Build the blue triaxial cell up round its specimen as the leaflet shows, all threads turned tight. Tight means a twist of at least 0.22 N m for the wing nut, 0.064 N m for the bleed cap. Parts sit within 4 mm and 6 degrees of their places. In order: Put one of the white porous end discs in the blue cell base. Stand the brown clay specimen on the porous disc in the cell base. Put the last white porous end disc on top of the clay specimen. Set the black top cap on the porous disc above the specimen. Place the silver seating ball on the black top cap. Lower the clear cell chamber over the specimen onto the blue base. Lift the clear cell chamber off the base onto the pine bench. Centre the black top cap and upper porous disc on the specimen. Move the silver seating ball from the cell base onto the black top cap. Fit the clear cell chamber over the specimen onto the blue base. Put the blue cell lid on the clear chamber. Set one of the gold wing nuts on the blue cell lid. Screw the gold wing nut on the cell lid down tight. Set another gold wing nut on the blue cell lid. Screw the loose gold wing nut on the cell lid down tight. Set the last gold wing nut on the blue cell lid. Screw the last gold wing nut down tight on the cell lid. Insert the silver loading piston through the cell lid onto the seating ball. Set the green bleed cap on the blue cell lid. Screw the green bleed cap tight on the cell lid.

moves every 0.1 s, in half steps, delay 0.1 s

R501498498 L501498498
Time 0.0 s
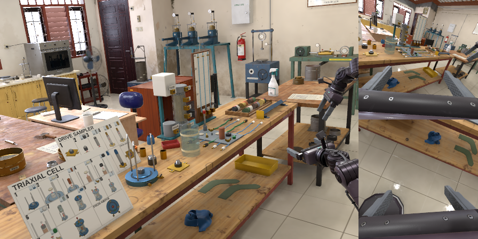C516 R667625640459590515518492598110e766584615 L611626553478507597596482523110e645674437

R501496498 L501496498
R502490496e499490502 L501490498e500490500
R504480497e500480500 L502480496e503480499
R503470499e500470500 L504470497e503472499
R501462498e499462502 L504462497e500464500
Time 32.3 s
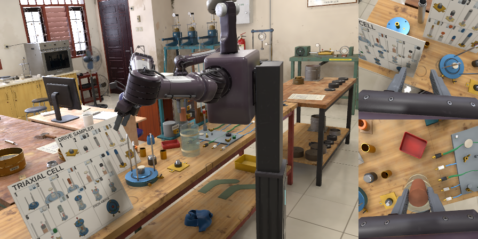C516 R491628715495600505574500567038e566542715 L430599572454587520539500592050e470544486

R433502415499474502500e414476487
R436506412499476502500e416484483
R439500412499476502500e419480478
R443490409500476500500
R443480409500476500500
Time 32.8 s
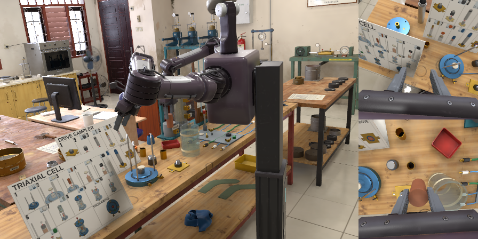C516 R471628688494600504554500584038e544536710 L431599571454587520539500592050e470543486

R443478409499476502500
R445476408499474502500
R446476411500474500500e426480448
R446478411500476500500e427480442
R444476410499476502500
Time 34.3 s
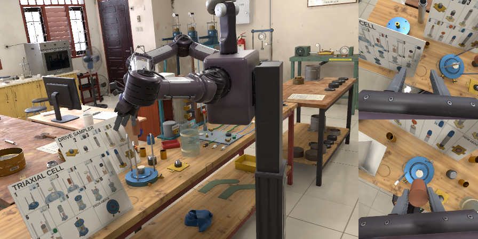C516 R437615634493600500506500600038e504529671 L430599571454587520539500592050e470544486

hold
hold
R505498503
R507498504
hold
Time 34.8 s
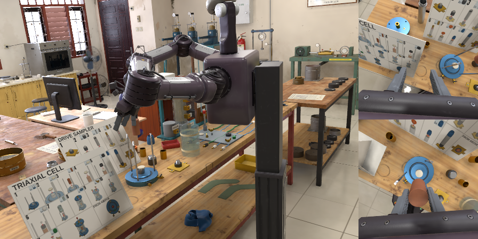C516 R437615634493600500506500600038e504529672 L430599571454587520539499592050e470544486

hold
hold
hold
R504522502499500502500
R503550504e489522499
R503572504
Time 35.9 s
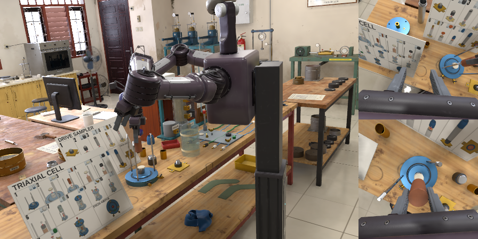C516 R437645634492600500506500600038e499544672 L430599571454587520539500592050e470544486

R504564502
R502544501
R504530502
R504522502
R504516502
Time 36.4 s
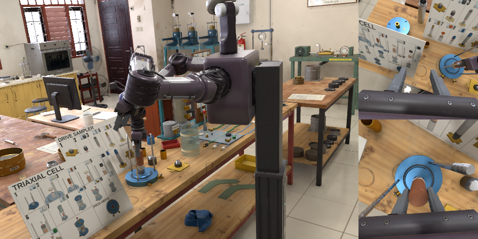C516 R437658634492600500506500600038e497552670 L430599571454587520539500592050e470544486

R504512502500500500513
R504506500
hold
hold
hold
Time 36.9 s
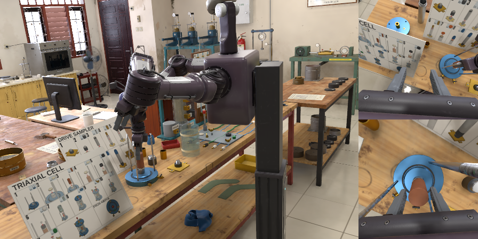C516 R437660634492600500506500600051e497553670 L430599571454587520539500592050e470544486

hold
R502470501
R502438501
R504412502
R506398501e511440504
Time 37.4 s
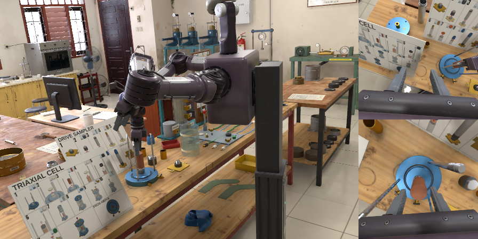C516 R437648634492600500506500600051e499546672 L430599571454587520539500592050e470544486

R504392502e515436501
R507398508500502500500
R520416529500506500500
R534442555500512500500
R545478575499518502500
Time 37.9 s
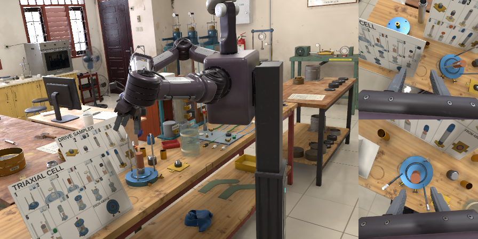C516 R440624640491600501511500599051e506532679 L430599571454587520539499592050e470544486

R555508587501522503500
R557522591501522503500
R556524590501520503500e556508560
R555524587501520503500
R554522589501522503500
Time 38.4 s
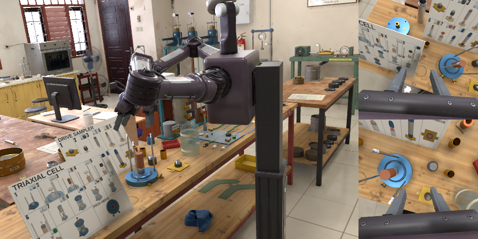C516 R455629665489599503530500595051e523534698 L430599571454587520539500592050e470544486

R556522590501522503500
R556524590502520501500
R556524590502520501500e562514536
R556522590501522503500e565512531
R555522587503522504500e571526532
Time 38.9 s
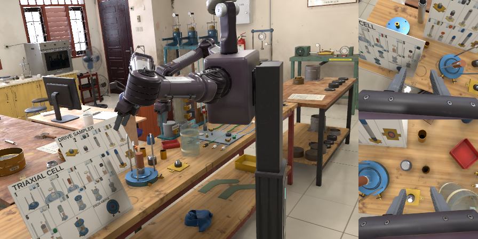C516 R469636690488599506549501587051e542538710 L430599571454587520539500592050e470544486

R554522589504522502500e566542529
R556524590502522501500
R556524590501522503500e564540517
R555526587504520502500
R555530587504520502500
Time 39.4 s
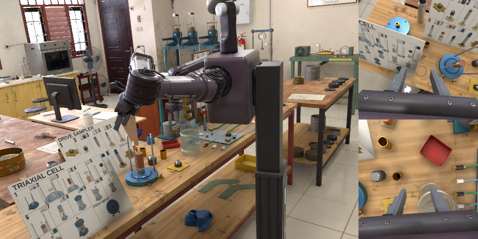C516 R484643715487599511566500575051e562549716 L431599571454587520539500592050e470544486

R553532586504520502500e548530504
R552532584504522502500
R552534584504522502500
R551534585503520504500
R554534584504520502500
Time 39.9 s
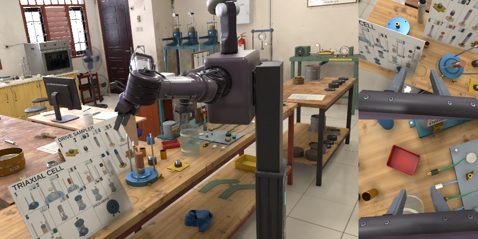C516 R498653739488598515580500560051e574555716 L431599572454587520539500592050e470544486

R554534584504520502500
R552532584504520502500
R552532584504520502500
R552534584504522502500
R552536584504522502500
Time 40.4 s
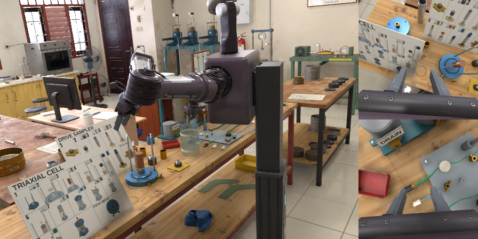C516 R513663763490598520590500543051e576558716 L431599572454587520539500592050e470544486

R550542580504520502500
R546546573503518499500
R537542557503514499500
R525532537504508502500
R514516517502504501500
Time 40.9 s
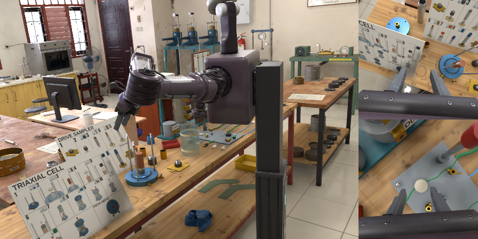C516 R524675782493597523596500529051e568564716 L431599572454587520539500592050e470544486

hold
hold
hold
hold
hold
R499498497
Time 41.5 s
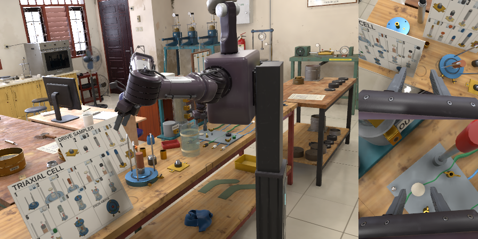C516 R524675782493597523596500529051e567565716 L431599572454587520539500592050e470544486

R498498495
hold
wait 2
R501514498
R501532498
R501540498
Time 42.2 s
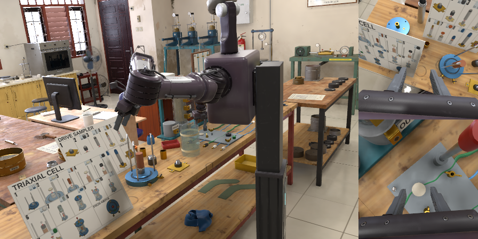C516 R524678782493597523596500529051e565567716 L431599572454587520539500592050e470544486

R501536498
R502528496
R502518496
R502508496502500501500
hold
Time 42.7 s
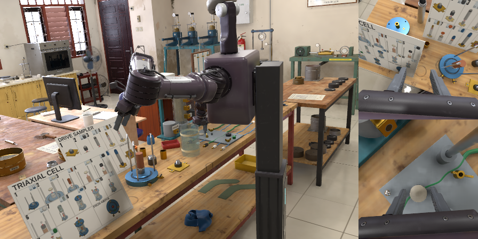C516 R524686782493597523596500529051e561572715 L431599572454587520539500592050e470544486

hold
R501496498500500500482
hold
hold
hold
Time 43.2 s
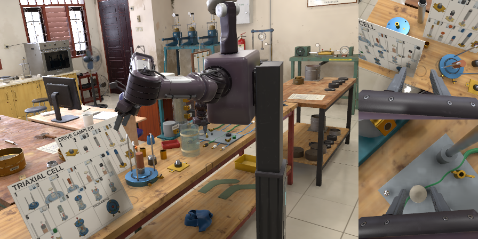C516 R524687782493597523596500529044e561572715 L431599572454587520539500592050e470544486

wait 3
R501498498500500500494
hold
hold
R499468493
R494440485500498500500
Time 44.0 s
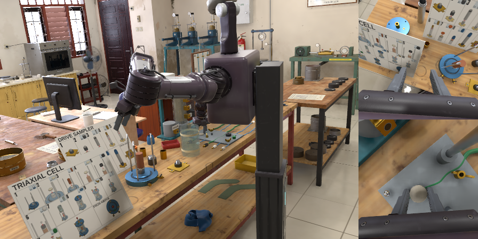C516 R524686782493597523596500529037e563570716 L431599572454587520539500592050e470544486

R483424468500494500500
R473424446500490500500
R461432430500486500500
R455444420500484500500
R450448417500484500500
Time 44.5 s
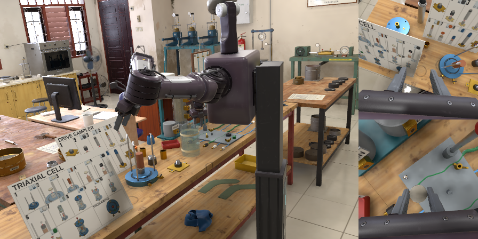C516 R516667769491597523593500537037e576560716 L431599571454587520539500592050e470544486

R450450416498484499500
R452450417498484499500e499486502
R452450417500484500500e494486503
R452450417500482500500e486488501
R452452417500482500500e478488502
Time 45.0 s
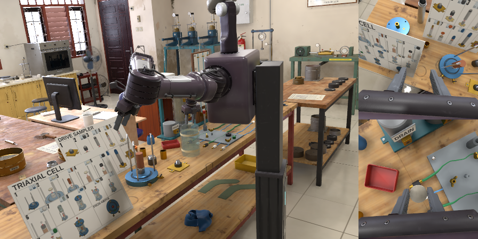C516 R503654747487597521586500551037e578557716 L431599572454587520539500592050e470543486

R452452417500484500500
R452454417498484499500
R451458414498484499500
R450464413500482500500
R449472410500482500500
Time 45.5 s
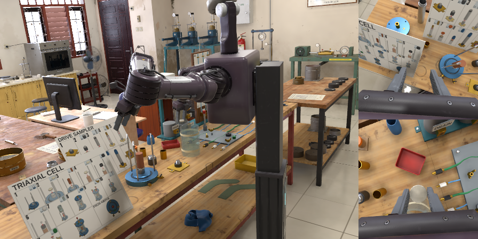C516 R489642724484597519576500564037e569553717 L431599572454587520539500592050e470544486

R447480409500482500500
R447484409499482502500e432482495
R448484408499482502500e428480490
R448484408500480500500e424482485
R448486408498480499500
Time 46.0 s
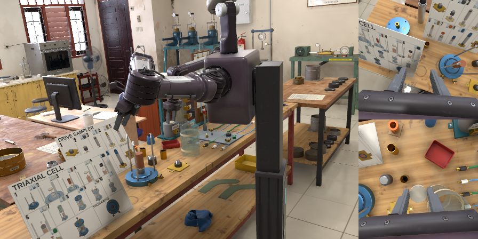C516 R474637699481597516564500577037e551549715 L431599571454587520539500592050e470544486

R447486409498482499500
R447486409500482500500
R448484408499482502500
R450484409499482502500
R450486409500482500500e421486449
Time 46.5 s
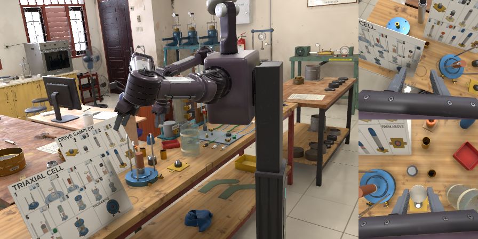C516 R459633674479597512549500587037e529547706 L430599571454587520539500592050e470544486

R449486410500480500500
R447484409499480502500
R449484410499482502500
R449486410500482500500
R451486414500482500500
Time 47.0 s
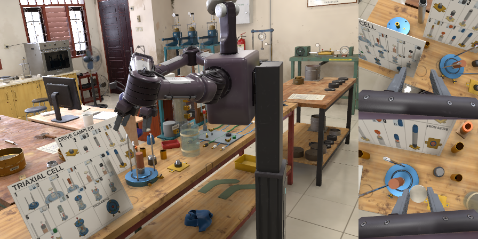C516 R444629648477597508533500594037e510544690 L430599571454587520539500592050e470544486

R462488429499486502500e456490439
R473490449499490502500e471482452
R488494475
hold
R503498504
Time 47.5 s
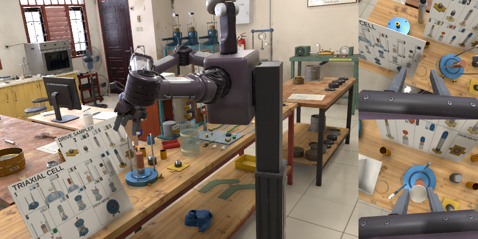C516 R436627633477597506523500597037e504542680 L430599571454587520539499592050e470544486

hold
hold
hold
R504498502
R505498503
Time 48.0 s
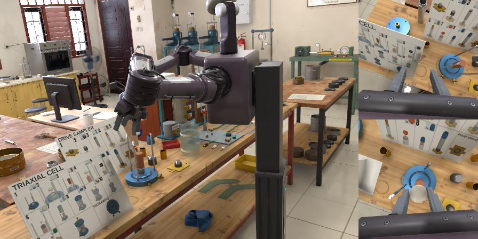C516 R436627634477597506523500597037e504542680 L430599571454587520539499592050e470544486

hold
hold
hold
hold
R504524502500498500500
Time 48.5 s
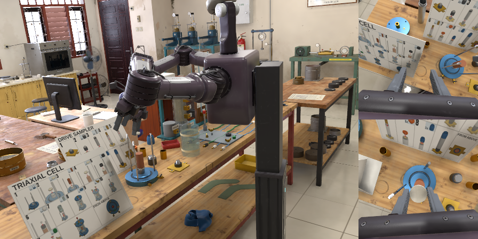C516 R436627634477597506523500597037e504542680 L430599571454587520539500592050e470544486

R504552502
R505574503
R504580502
R504568500
R503548499
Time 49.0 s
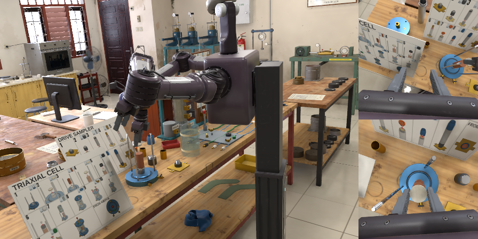C516 R436646634477597505523500597037e502551679 L430599571454587520539500592050e470544486

R504532500
R504524500
R504518502
R502514501500500500513
R502506501
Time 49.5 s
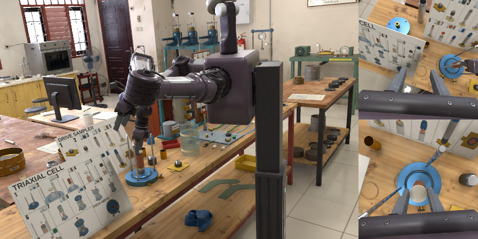C516 R436653634477597505523500597037e501556678 L430599571454587520539500592050e470544486

hold
hold
hold
hold
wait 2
R504470502
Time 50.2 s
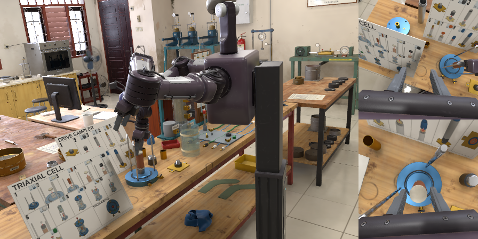C516 R436653634477597505523500597050e501556678 L430599571454587520539500592050e470544486

R504438502
R502412501
R504402502e508446502
R510398510500502500500e518438510
R519406524500504500500e526432514
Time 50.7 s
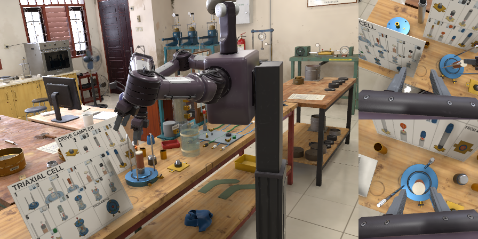C516 R436633635476597505523500597050e504543681 L430599571454587520539500592050e470544486

R536442552500506500500e538452535
R553482577499510497500e551482557
R563506589499512497500
R563516589501512498500
R562518587500510500500
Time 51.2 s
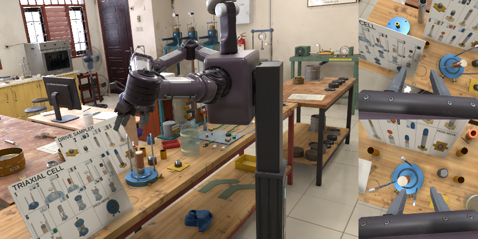C516 R448624652478597507531500595050e519537696 L430599571454587520539500592050e470544486

R564516583498510499500
R566516584499512497500
R566516584501512498500e573510542
R566518584501510498500e577510538
R567516582500512500500
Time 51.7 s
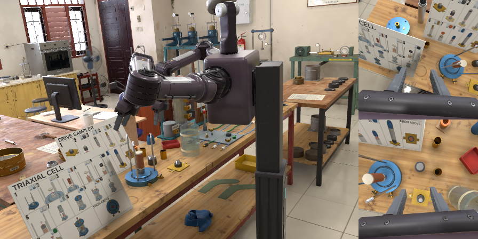C516 R465629676479597509541500591050e541541710 L431599571454587520539499592050e470544486

R569516581498512499500
R570516580499510497500
R571516578501510498500
R572518576501512498500
R573518574501512498500
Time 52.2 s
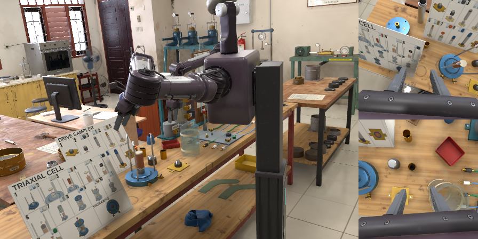C516 R486634700482598511551500586050e566548716 L431599571454587520539500592050e470544486

R576516574500512500500
R577516572500512500500
R578516570501512498500
R579518568499512497500
R579520568498510499500
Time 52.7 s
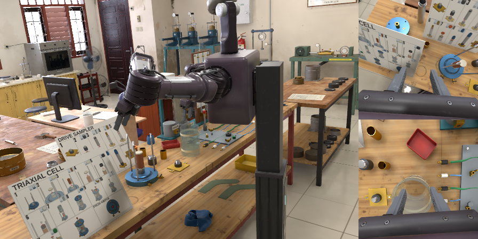C516 R505639719484598512560500580050e590558713 L431599571454587520539500592050e470544486

R579526564500510500500
R579532559501512498500
R577536559501512498500
R577538559500510500500e541518475
R579540555500510500500e536514476
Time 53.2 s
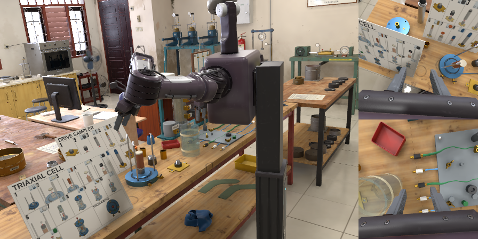C516 R526648737486598513567500574050e606563705 L431599572454587520539500592050e470544486

R580540553501510498500e529508480
R580540553501510498500e523508483
R580540553500512500500e516504488
R581542552500512500500e512502491
R579542551500510500500e505506496
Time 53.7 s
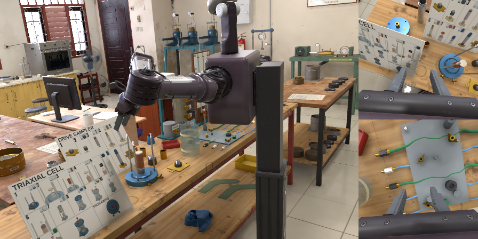C516 R551661754488598513575500566050e612565701 L431599572454587520539500592050e470544486

R579546548500510500500
R573548545501510498500
R557544534501508498500
R539534524e480490516
R521516512502502501500e486490513
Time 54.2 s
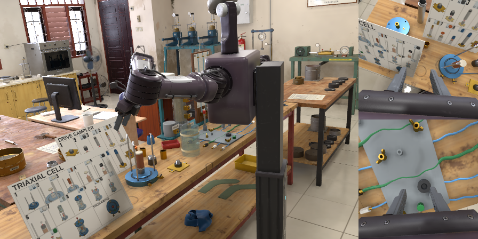C516 R567673764490599514580500560050e610564703 L431599572454587520539500592050e470544486

R506502501
hold
hold
hold
hold
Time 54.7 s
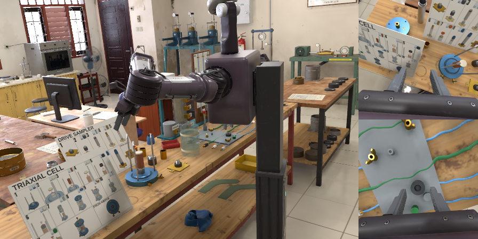C516 R569674766489598514580500560050e609564703 L431599572454587520539500592050e470544486

R499498497
R497498496
hold
hold
hold
R502514496
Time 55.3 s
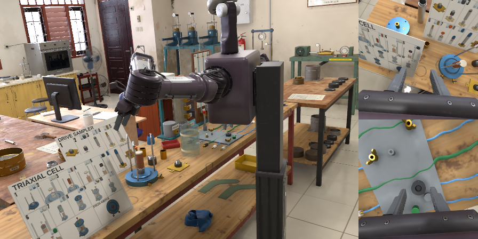C516 R568674765489598514580500560050e609564703 L431599572454587520539500592050e470544486

R502532496e470486522
R501538498e460486528
R502536496e461490524
R501528498500500500500
R502520496
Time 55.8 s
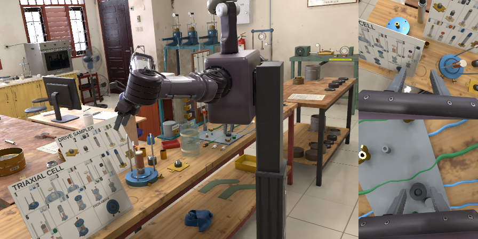C516 R568684765490599514580500560050e600561709 L431599572454587520539500592050e470544486

R502508496
hold
hold
R501498498500500500482
hold
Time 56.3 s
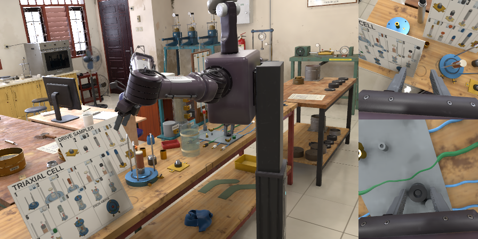C516 R568685765490599514580500560050e599561709 L431599572454587520539500592050e470544486

hold
hold
hold
R499496497
hold
R501496498500500500494
